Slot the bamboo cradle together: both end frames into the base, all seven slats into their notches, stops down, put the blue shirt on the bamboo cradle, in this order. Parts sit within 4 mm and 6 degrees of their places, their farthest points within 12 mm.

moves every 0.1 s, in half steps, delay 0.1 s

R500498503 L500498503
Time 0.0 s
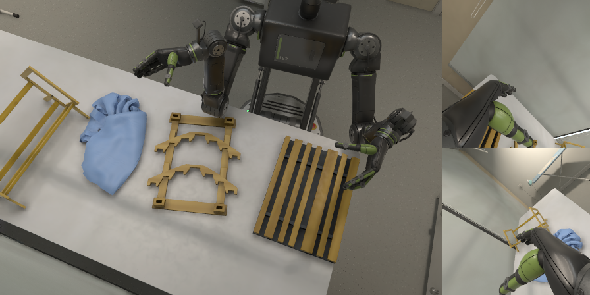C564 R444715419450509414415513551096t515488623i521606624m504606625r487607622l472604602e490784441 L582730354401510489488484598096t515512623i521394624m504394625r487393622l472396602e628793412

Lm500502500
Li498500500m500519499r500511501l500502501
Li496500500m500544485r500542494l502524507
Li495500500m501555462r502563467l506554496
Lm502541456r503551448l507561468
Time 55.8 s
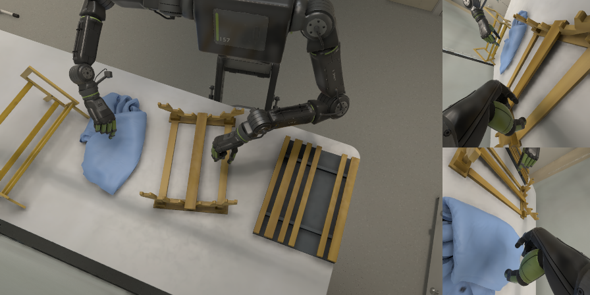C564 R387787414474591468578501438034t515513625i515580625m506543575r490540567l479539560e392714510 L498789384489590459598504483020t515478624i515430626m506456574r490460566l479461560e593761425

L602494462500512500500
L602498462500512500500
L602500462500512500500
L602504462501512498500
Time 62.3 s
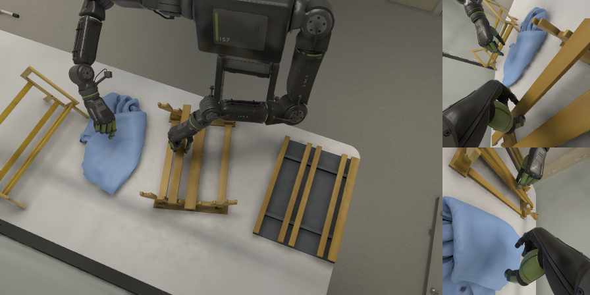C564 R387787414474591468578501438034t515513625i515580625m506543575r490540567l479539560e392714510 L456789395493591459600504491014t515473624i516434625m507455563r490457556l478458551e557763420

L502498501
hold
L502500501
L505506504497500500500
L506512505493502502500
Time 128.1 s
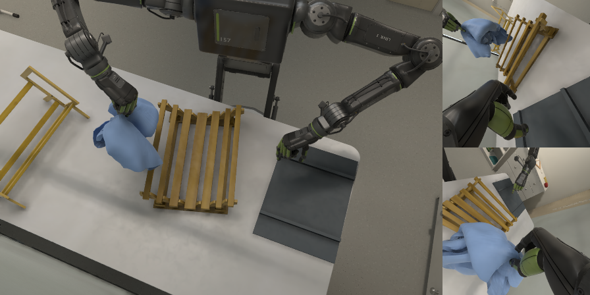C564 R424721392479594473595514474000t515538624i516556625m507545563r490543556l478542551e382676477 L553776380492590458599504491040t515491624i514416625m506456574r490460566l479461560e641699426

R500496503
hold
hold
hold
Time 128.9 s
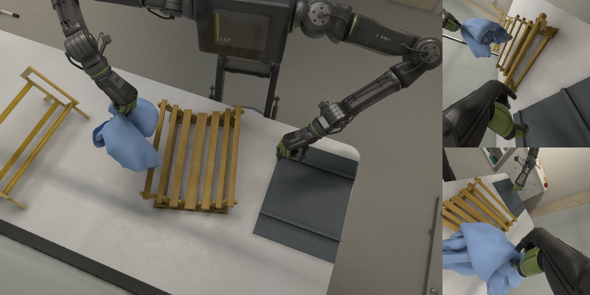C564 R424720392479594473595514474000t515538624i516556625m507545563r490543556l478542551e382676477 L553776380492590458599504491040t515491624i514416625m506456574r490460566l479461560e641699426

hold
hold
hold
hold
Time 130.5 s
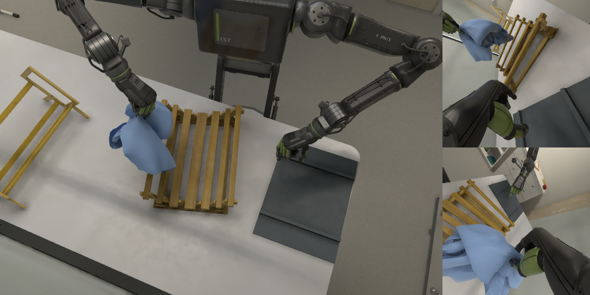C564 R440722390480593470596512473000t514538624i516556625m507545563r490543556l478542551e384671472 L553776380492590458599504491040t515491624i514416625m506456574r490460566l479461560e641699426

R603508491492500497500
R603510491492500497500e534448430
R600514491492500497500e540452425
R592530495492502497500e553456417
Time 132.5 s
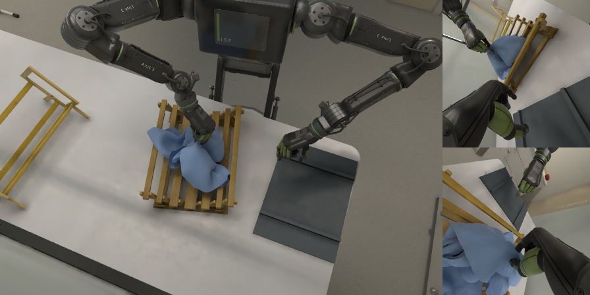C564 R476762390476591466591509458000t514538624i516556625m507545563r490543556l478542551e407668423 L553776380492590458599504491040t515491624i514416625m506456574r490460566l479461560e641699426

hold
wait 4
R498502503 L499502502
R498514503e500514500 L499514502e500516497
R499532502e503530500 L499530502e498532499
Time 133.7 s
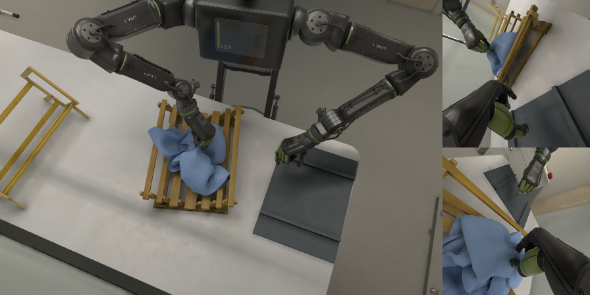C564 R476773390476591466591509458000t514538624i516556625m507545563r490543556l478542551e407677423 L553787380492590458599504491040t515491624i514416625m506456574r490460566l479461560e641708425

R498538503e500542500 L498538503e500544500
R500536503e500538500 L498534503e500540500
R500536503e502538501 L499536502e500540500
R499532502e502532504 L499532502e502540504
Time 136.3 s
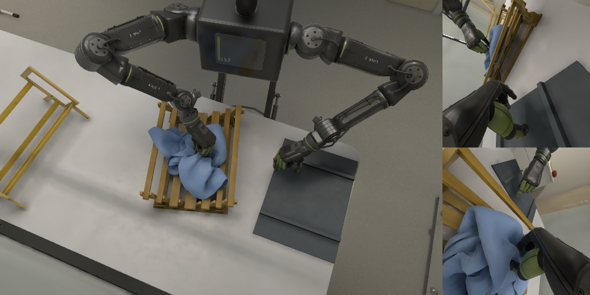C564 R476786390475591466591509458008t515530624i516563625m507543571r490541562l479539557e407691423 L553799380492590458599504491040t515491624i514416625m506456574r490460566l479461560e641723426

Rt500499500i499500500m500500502r500500502l500500501
R499496502t500493500i500507500
R497486500t500481500i500519500r500500502
R496474502t500477500i500523500
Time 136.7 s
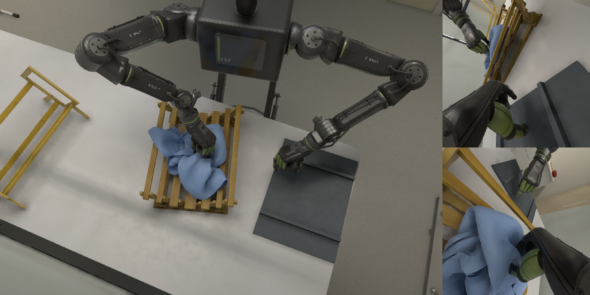C564 R476786390475591466591509458016t515525624i515568626m507543574r490541564l478539559e407691423 L553799380492590458599504491040t515491624i514416625m506456574r490460566l479461560e641723426

R493454502
R486434502e491444544
R473418502e478442569
R456414501e472446589
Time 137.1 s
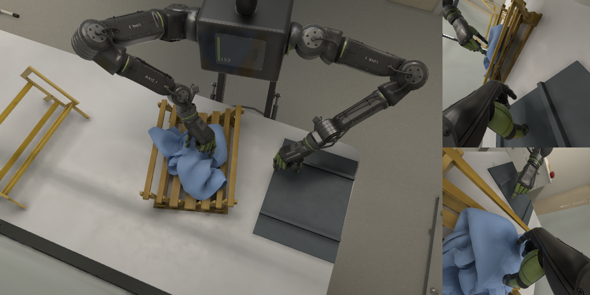C564 R475776389475591465591509458049t515503624i515591626m507543575r490541566l478539559e406682429 L553799380492590458599504491040t515491624i514416625m506456574r490460566l479461560e641723425

R435426506500500503500e466458603
R419442511e474460609
R407460512502500501500e481468604
R400474512e469502600
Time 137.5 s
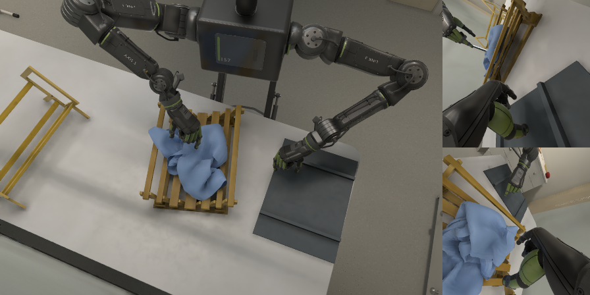C564 R461760390475590466591509459051t515502624i515591626m507543575r490541566l478539559e399672451 L553799380492590458599504491040t515491624i514416625m506456574r490460566l479461560e641723425

R396484514502502504500e456540597
R392490516
R394492517504500505500
R401492517
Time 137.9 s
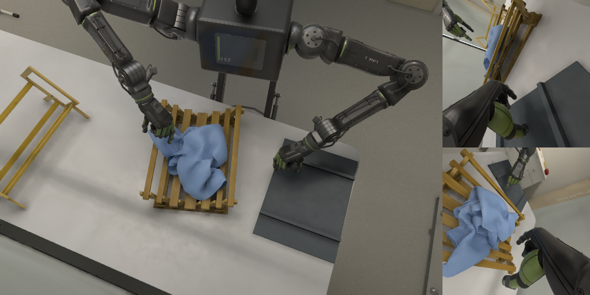C564 R440756393474591466590510458051t515502624i515591626m507543575r490541566l478539559e389679473 L553799380492590458599504491040t515491624i514416625m506456574r490460566l479461560e641723425

R413494514
R431496510504502505500
R454496507
R471498505
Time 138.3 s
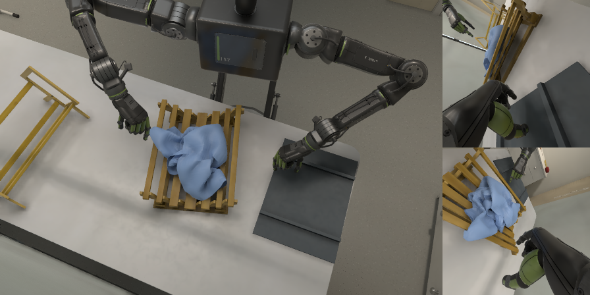C564 R422755395474591467590511459051t515502624i515591626m507543575r490541566l478539559e383698487 L553799380492590458599504491040t515491624i514416625m506456574r490460566l479461560e641723425

R488500503502500501500
hold
hold
hold
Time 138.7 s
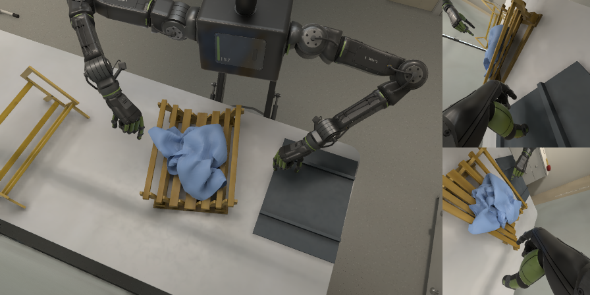C564 R418755396473591468590512459051t515502624i515591626m507543575r490541566l478539559e383701488 L553799380492590458599504491040t515491624i514416625m506456574r490460566l479461560e641723425

R500498500
hold
hold
hold
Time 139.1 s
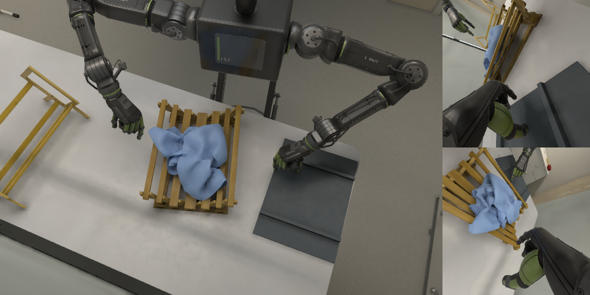C564 R418755396472591468590513459051t515502624i515591626m507543575r490541566l478539559e383701488 L553799380492590458599504491040t515491624i514416625m506456574r490460566l479461560e641723425

hold
hold
hold
hold
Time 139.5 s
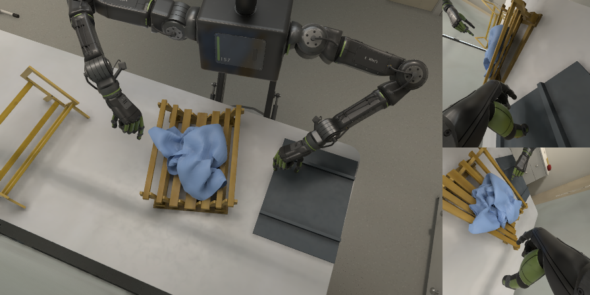C564 R418755396472591468590513459051t515502624i515591626m507543575r490541566l478539559e383701488 L553799380492590458599504491040t515491624i514416625m506456574r490460566l479461560e641723425

hold
hold
hold
hold
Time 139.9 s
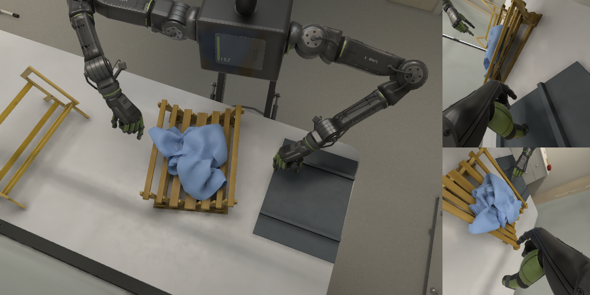C564 R418755396472591468590513459051t515502624i515591626m507543575r490541566l478539559e383701488 L553799380492590458599504491040t515491624i514416625m506456574r490460566l479461560e641723425

done
